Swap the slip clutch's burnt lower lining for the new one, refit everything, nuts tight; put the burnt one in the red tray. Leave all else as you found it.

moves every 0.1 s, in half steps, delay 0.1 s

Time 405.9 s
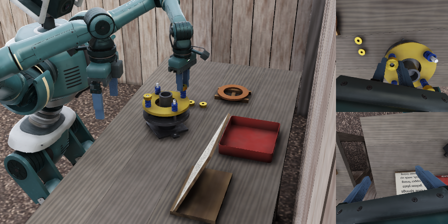C531 R458641495500600500517500599110e390608472 L508690607500600500448500414027e489623679

L501500498500384500500
L501500498500386500500
L503500499500386500500e493482496
L503500499500386500500
L503500499500384500500
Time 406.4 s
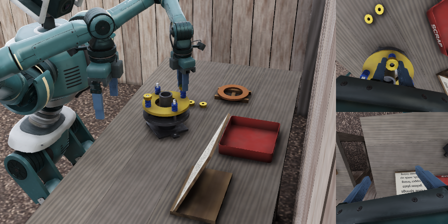C531 R458642495500600500517500599110e390608472 L508690607499600500550500413027e488619678

L503500499500386500500
L503500499500394500500e493478493
L503500499500432500500
L502500501500474500500
hold
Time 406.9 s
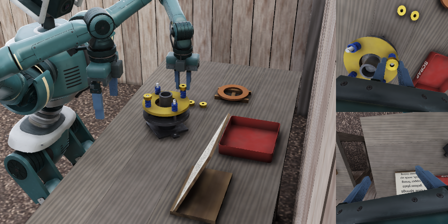C531 R458641495500600500517500599110e390608472 L508690607499600500597501478027e486614676

hold
L500500500500500500514
hold
hold
L500500500500502500500
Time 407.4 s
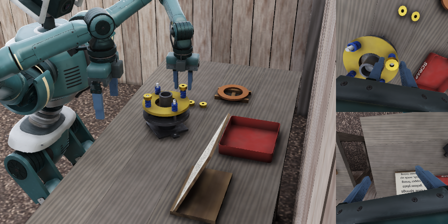C531 R458642495500600500517500599110e390608472 L508690607499600500598500479041e486614676

L500500500500510500500
L500500500500548500500
L500500500500588500500
L502500501500610500500
L500500500500614500500e506516506
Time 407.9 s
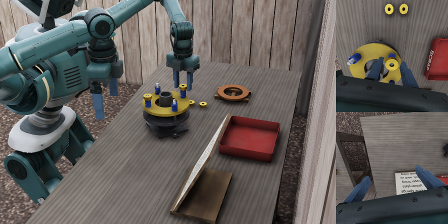C531 R458642495500600500517500599110e390608472 L508690607499600500572500431041e488617677

L500500500500614500500
L500500500498614499500
L500500500498614499500e504514505
L500500500500614500500
L500500500500614500500
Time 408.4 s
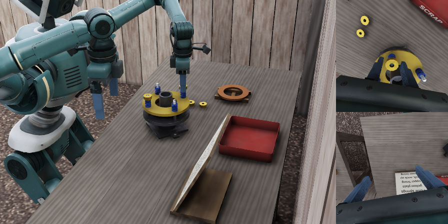C531 R458641495500600500517500599110e390608472 L508690607500600500475500403041e489621679

L500502500500614500500
L500500500500614500500e503512502
L500500500500616500500
L500500500500614500500
L500500500498614499500e501512506
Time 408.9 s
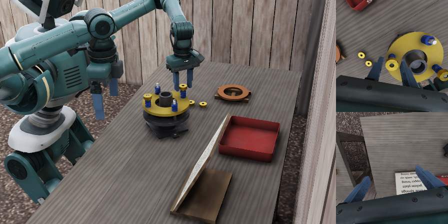C531 R458642495500600500517500599110e390608472 L508690607499600500403499474041e490626679

L500500500498614499500
L500500500500614500500
L500500500500616500500e503508499
L500500500500614500500
L500500500500614500500
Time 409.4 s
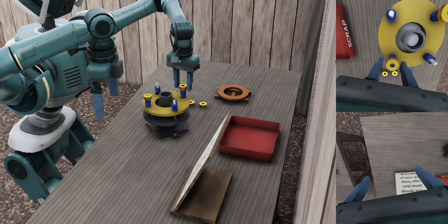C531 R458641495500600500517500599110e390608472 L508690607500600499423500564041e491628680

L500502500500614500500e503510499
L500500500500616500500
L500500500500614500500
L500500500500614500500e502508501
L500500500500614500500
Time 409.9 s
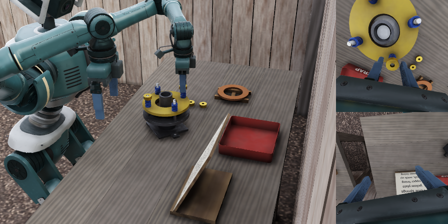C531 R458642495500600500517500599110e390609472 L508690607499600500528500596041e491631680

L500500500500614500500
L500500500500606500481e502506501
L500500500500566500500
L500500500500526500500
hold
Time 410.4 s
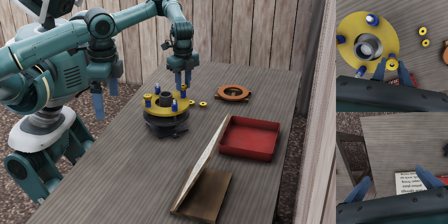C531 R458641495500600500517500599110e390608472 L508690607499600500584501554028e492633680

L500500500500492500500
L500500500500452500493
L500500500500410500504
L500500500500390500500e497488501
L500500500500386500500
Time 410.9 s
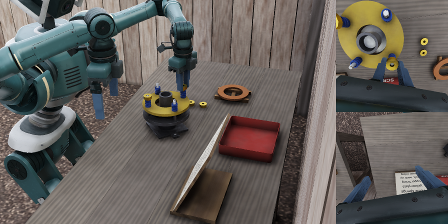C531 R458642495500600500517500599110e390608472 L508690607500600500554500584027e492633680

L500500500500386500500
L500500500500386500500e497488498
L500500500500384500500
L498500499500386500500
L499500497500386500500
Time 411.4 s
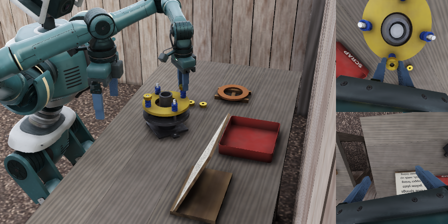C531 R458642495500600500517500599110e390609472 L508690607500600500453500588027e491629680

L499500497500386500500e498486496
L499500497500386500500
L499500497500386500500
L501500498500386500500e498486496
L501500498500386500500
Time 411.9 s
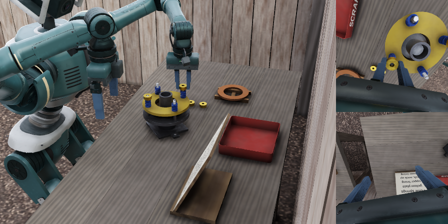C531 R458641495500600500517500599110e390608472 L508689607500600500400500503027e490627680

L501500498500384500500
L501500498500384500500e496484495
L501500498500386500500
L501500498500386500500
L501500498500386500500e496484495
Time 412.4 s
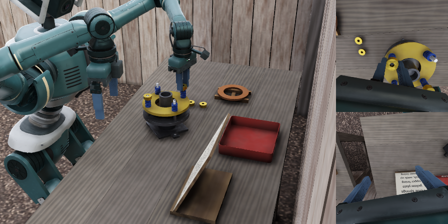C531 R458642495500600500517500599110e390608472 L508689607500600500449500414027e489623679

L501500498500386500500
L501500498500384500500e494480494
L501500498500386500500
L503500499500386500500
L503500499498386499500e493482496
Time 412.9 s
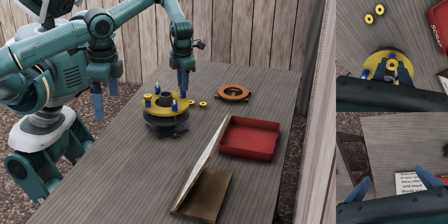C531 R458641495500600500517500599110e390608472 L508689607500600500550500413027e488619678

L503500499500386500500
L503500499500394500500
L501500498498432499500
L500500500500474500500
hold
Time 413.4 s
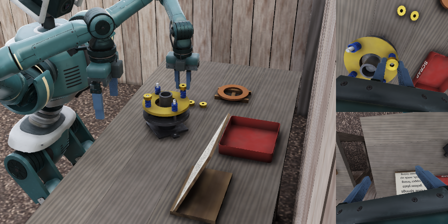C531 R458642495500600500517500599110e390608472 L508689607500600500597500478027e487615676

hold
L500500500500500500514
hold
hold
hold
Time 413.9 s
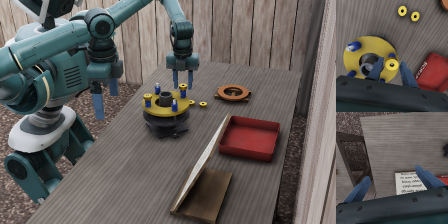C531 R458642495500600500517500599110e390608472 L508689607500600500598500479041e487615676

L500500500500510500500
L500500500500550500500e501504503
L502500501500592500500
L502500501500612500500
L500500500500618500500
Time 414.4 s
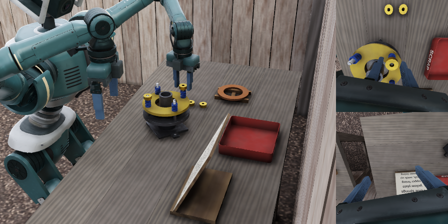C531 R458642495500600500517500599110e390608472 L508689607500600500578500438041e487616677

L500500500500618500500e504514505
L500500500498618499500
L500500500498618499500
L500502500500618500500e505514503
L500500500500618500500
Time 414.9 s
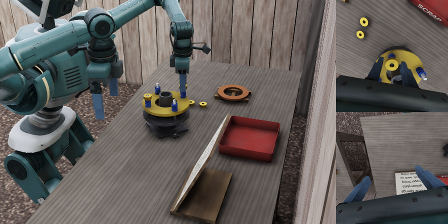C531 R458641495500600500517500599110e390608472 L508689607500600499481499402041e489621679

L498500499500618500500
L500500500500618500500
L500500500500618500500e503510502
L500500500500618500500
L500500500500618500500
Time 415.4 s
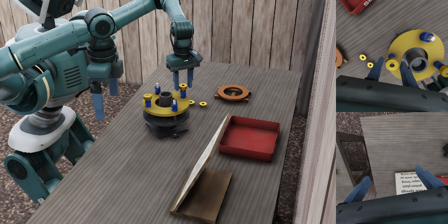C531 R458641495500600500517500599110e390608472 L508689607499600500404499472041e490625679

L500502500500618500500e503512502
L500500500500618500500
L501500498498618499500
L500500500500610500460e501508503
L500500500500570500500
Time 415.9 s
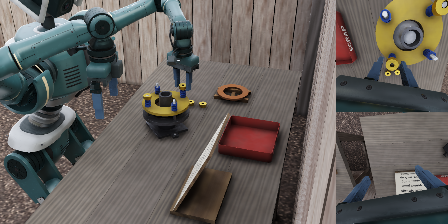C531 R458642495500600500517500599110e390608472 L508689607500600500431500572041e491629680

L500500500500524500500
hold
L501500498500492500500
L501500498500452500500
L501500498500408500500
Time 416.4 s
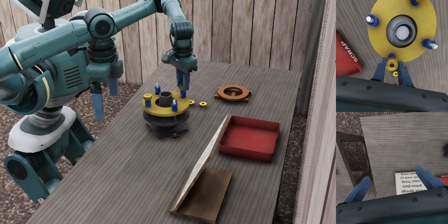C531 R458641495500600500517500599110e390608472 L508689607500600500442500581027e491629680

L501500498500386500500e497484498
L501500498500382500500
L501500498500380500500
L501500498500382500500
L501500498500382500500e495482497
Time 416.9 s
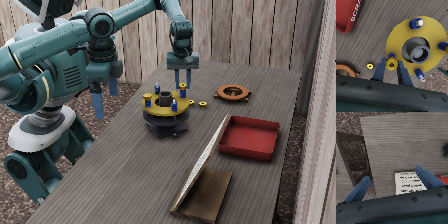C531 R458641495500600500517500599110e390608472 L508689607500600500400500490027e490626680

L501500498500382500500
L501500498500382500500
L501500498500382500500
L501500498500382500500e495482497
L501500498500382500500
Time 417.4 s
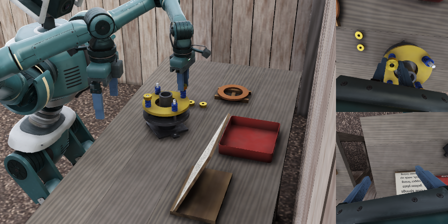C531 R458641495500600500517500599110e390608472 L508689607500600500463500407027e489623679

L501500498500382500500
L501500498500384500500e493482496
L501500498500382500500
L501498498500382500500
L501496498500382500500e493478493
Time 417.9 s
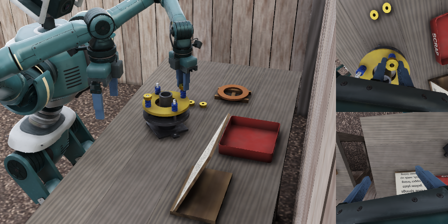C531 R458642495500600500517500599110e390609472 L508689607500600500565500424027e488618678

L501494498500390500500
L500494500500430500500
L500498500500474500500
L500500500
L500500500500500500500
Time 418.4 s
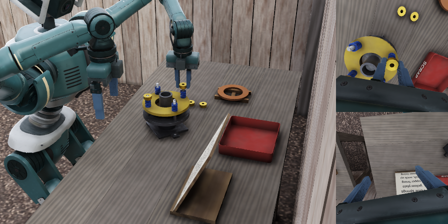C531 R458642495500600500517500599110e390608472 L508688607500600500598500478027e486614676

L500496500
L500478500498508499500
L498460506500518500500
L495458540500538500500
L493468577500558500500
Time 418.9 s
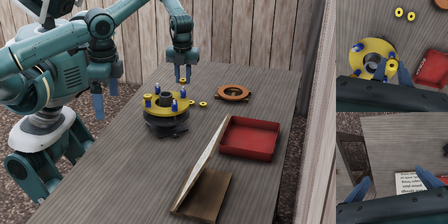C531 R458642495500600500517500599110e390608472 L508682610500600500593500464027e484614681

L490482599499568502500
L490496606500570500500e449544591
L489512603500570500500e449560584
L488528598503572499500e452578576
L492558578503572499500
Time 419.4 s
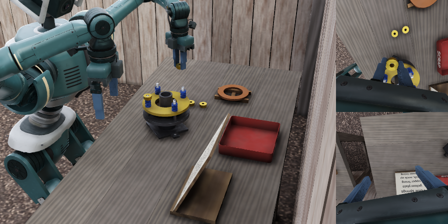C531 R458642495500600500517500599110e390608472 L505682637500600499553499415027e471629704

L495582552500572500500
L498598525500570500500
L499604509501570498500
L499606502501572498500e512534496
L500600500500566500500
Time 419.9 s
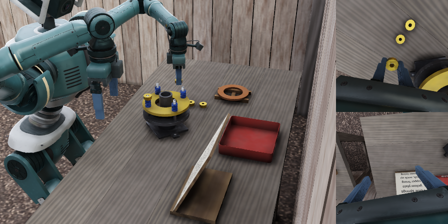C531 R458641495500600500517500599110e390608472 L505705644500600500496500400027e468639709

L500584500498546499500
L501560498498524499500
L500532500500510500500
L500510500
hold
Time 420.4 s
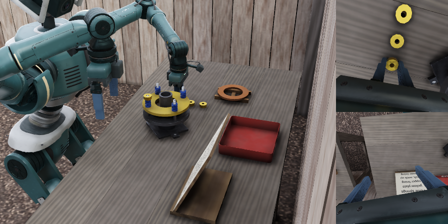C531 R458642495500600500517500599110e390608472 L505722644499600500467500406027e471644708

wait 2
L500508500
L500518500
L500520500e503512499
L502514501e500514500
L500508500
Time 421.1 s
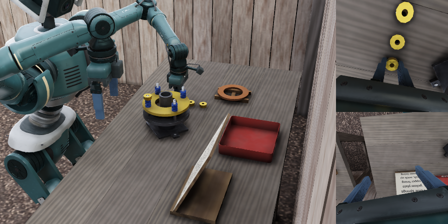C531 R458642495500600500517500599110e390608472 L505725644499600500467499406027e472645707

L500502500
hold
hold
L500500500500500500519
hold
hold
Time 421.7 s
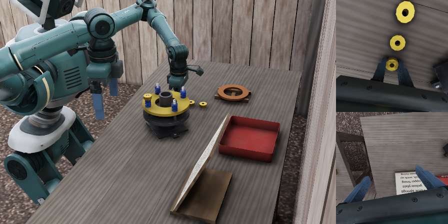C531 R458641495500600500517500599110e391609472 L505726644499600500467500406030e471646707

hold
hold
hold
L500486500500504500500
L500460500500510500500
L500436500500536500500
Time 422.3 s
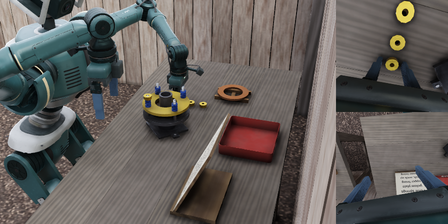C531 R458642495500600500517500599110e390609472 L505725644499600500466499406046e471646708

L500422500500574500500
L500414500500602500500
L500412500500612500500e491484506
L498412499500612500500e493476503
L498414496500612500500
